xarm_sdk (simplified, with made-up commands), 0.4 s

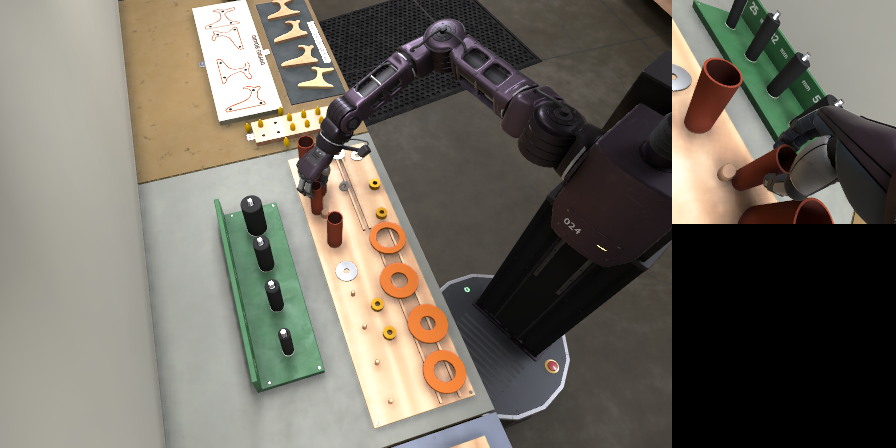R 348 -517 95, 0 -1 -100, 100 -1 0, 24, tips 12 21 105, 20 58 105, 5 58 106, -9 33 53, -18 33 47. Base. Camera 761 17 1028, -35 -39 -85, -75 66 1
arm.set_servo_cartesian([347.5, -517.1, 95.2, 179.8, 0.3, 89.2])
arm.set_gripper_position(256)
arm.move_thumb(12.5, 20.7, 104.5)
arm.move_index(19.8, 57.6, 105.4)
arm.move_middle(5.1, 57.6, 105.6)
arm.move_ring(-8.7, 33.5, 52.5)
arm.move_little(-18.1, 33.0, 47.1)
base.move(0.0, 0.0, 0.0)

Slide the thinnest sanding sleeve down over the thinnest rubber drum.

arm.set_servo_cartesian([347.6, -517.1, 105.6, 179.8, 0.3, 89.2])
arm.set_gripper_position(103)
arm.move_thumb(13.5, 26.7, 103.6)
arm.move_index(19.2, 53.8, 104.7)
arm.move_middle(5.1, 53.9, 104.7)
arm.move_ring(-8.8, 33.5, 51.4)
arm.move_little(-17.6, 34.0, 45.3)
base.move(-0.1, -0.1, 0.0)
